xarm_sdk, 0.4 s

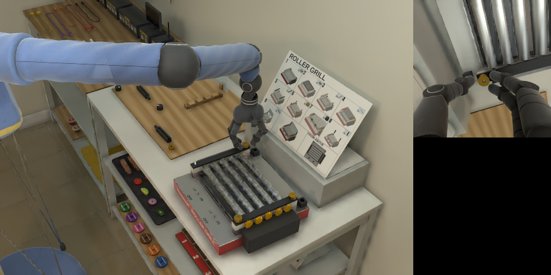R 827 -549 1019, 0 1 -100, -86 51 0, 29, tips 0 -27 177, 15 25 178, -15 25 178. Base. Camera -150 -1535 2160, 48 61 -63, 78 -62 0
arm.set_servo_cartesian([827.1, -549.3, 1018.6, 180.0, 0.3, -120.4])
arm.set_gripper_position(162)
arm.move_thumb(0.0, -26.7, 176.7)
arm.move_index(15.2, 24.9, 178.1)
arm.move_middle(-15.2, 24.6, 177.9)
base.move(0.0, 0.0, 0.0)

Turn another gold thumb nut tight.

arm.set_servo_cartesian([827.5, -546.2, 1018.9, 180.2, 0.1, -73.0])
arm.move_thumb(0.0, -26.8, 176.7)
arm.move_index(15.2, 24.5, 177.7)
